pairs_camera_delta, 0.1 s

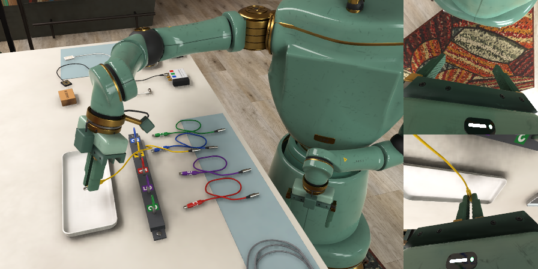R -216 94 768, -29 89 36, 64 46 -62, 8. L 317 247 1177, 0 81 58, 92 23 -32, 110. Camera 1379, 0 -81 -58

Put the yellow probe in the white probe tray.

R: position x=-14 y=+27 z=-25 rotation rx=-4.5 ry=-3.6 rz=+4.1 grip=-8 | L: position x=+0 y=+0 z=+0
